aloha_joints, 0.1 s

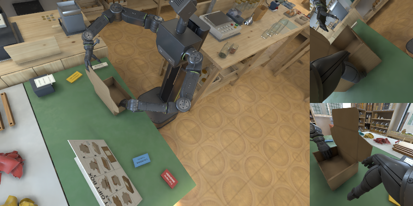R joints 93 56 -107 78 144 -47 -22, 573 -224 152, -27 52 -81, 87 49 3, 81, tips 13 -11 103, 17 89 104, 4 90 105, -10 90 102, -24 88 86. L joints 58 39 -70 83 94 -60 -54, 533 114 19, 4 0 -100, -8 100 0, 4, tips 13 -33 103, 17 -49 104, 4 -50 104, -10 -50 102, -24 -50 92. Torso joints 692. Base. Camera 842 604 1036, -43 -34 -84, -79 59 16
[1.019, 0.677, -1.219, 1.449, 1.643, -1.046, -0.940, 0.05, 0.013, -0.033, 0.103, 0.017, -0.049, 0.104, 0.004, -0.050, 0.104, -0.010, -0.050, 0.102, -0.024, -0.050, 0.092, 1.623, 0.971, -1.871, 1.360, 2.511, -0.815, -0.376, 1.00, 0.013, -0.011, 0.103, 0.017, 0.089, 0.104, 0.004, 0.090, 0.105, -0.010, 0.090, 0.102, -0.024, 0.088, 0.086, 0.692, 0.000, 0.000, 0.000]

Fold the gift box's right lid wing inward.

[1.008, 0.669, -1.216, 1.430, 1.647, -1.045, -0.949, 0.00, 0.017, -0.061, 0.087, 0.017, -0.037, 0.099, 0.004, -0.042, 0.101, -0.010, -0.045, 0.100, -0.023, -0.048, 0.091, 1.567, 1.003, -1.814, 1.357, 2.513, -0.729, -0.223, 1.00, 0.013, -0.011, 0.104, 0.017, 0.089, 0.104, 0.004, 0.090, 0.105, -0.010, 0.089, 0.102, -0.023, 0.088, 0.085, 0.689, 0.000, 0.000, 0.000]
